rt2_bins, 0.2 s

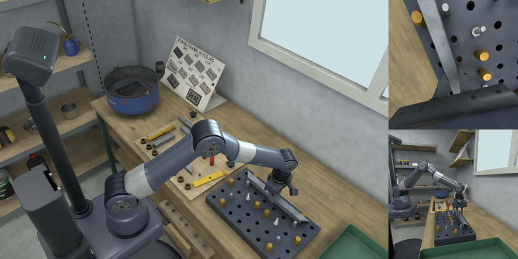R 581 -283 82, 0 0 -100, -100 -1 0, 25. Base. Camera -157 -660 1169, 46 56 -68, 78 -63 1

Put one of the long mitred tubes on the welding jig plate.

0 129 128 120 128 128 128 255 128 128 128
